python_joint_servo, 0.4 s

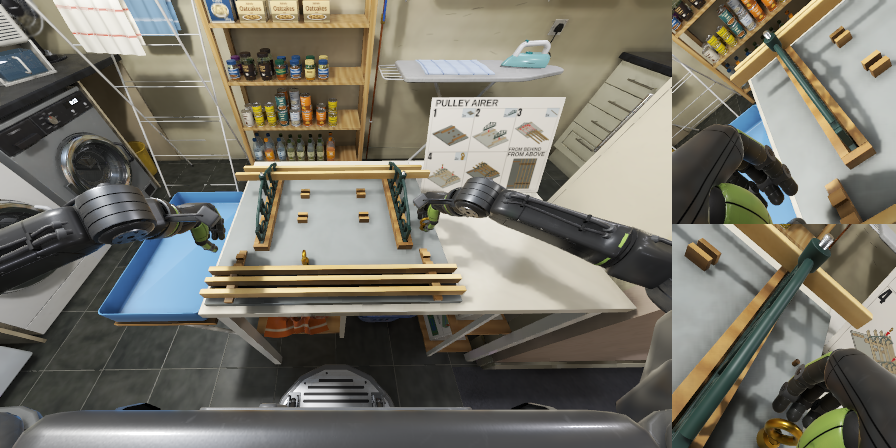R joints 69 59 -81 106 47 -60 56, 527 -261 46, 0 0 -100, 100 2 0, 32, tips 15 24 124, 21 70 125, 4 70 125, -13 71 122, -27 73 109. L joints 61 76 -61 136 55 -76 61, 400 275 128, -3 0 -100, -100 -2 3, 19, tips 15 -30 124, 21 -64 126, 4 -64 125, -13 -64 122, -28 -66 110. Torso joints 401. Base. Head 0 50. Camera 99 0 546, 64 0 -77, 0 -100 0
right.servo_j([1.205, 1.025, -1.422, 1.857, 0.818, -1.046, 0.978])
right.gripper.move(0.032)
right.move_thumb(0.015, 0.024, 0.124)
right.move_index(0.021, 0.070, 0.125)
right.move_middle(0.004, 0.070, 0.125)
right.move_ring(-0.013, 0.071, 0.122)
right.move_little(-0.027, 0.073, 0.109)
left.servo_j([1.062, 1.334, -1.069, 2.365, 0.965, -1.334, 1.056])
left.gripper.move(0.019)
left.move_thumb(0.015, -0.030, 0.124)
left.move_index(0.021, -0.064, 0.126)
left.move_middle(0.004, -0.064, 0.125)
left.move_ring(-0.013, -0.064, 0.122)
left.move_little(-0.028, -0.066, 0.110)
torso.move(0.401)
base.move(0.000, 0.000, 0.000)
head.move(-0.001, 0.870)

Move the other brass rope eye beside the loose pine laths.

right.servo_j([1.170, 1.015, -1.430, 1.836, 0.784, -1.014, 0.988])
right.gripper.move(0.023)
right.move_thumb(0.015, 0.028, 0.124)
right.move_index(0.021, 0.065, 0.125)
right.move_middle(0.004, 0.065, 0.125)
right.move_ring(-0.013, 0.066, 0.122)
right.move_little(-0.027, 0.068, 0.109)
left.move_middle(0.004, -0.063, 0.125)
left.move_ring(-0.013, -0.063, 0.122)
